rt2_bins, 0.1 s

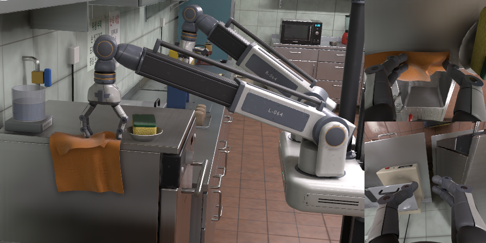R 529 -265 1253, 12 -1 -99, 8 100 0, 28, tips 0 -23 146, 12 22 147, -12 22 147. L 678 309 1187, 1 0 -100, -100 3 -1, 71, tips 0 44 146, 12 -43 146, -12 -44 146. Camera 293 1806 1632, 11 -96 -25, -99 -12 4

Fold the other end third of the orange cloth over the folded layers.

0 128 128 128 128 128 128 199 128 128 128 128 128 128 128 128 128 128 120 128 128 128 128 113 128 128 128 128 128 128 128 128 128
